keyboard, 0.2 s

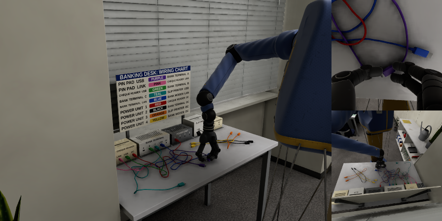R 224 708 1341, -2 100 -7, 82 6 57, 19, tips 0 -21 158, 15 22 159, -15 20 159. Camera 721, -1 29 96, 100 2 0

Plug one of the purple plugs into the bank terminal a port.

> r16 z2 thumb 0 -1 0 index 0 1 0
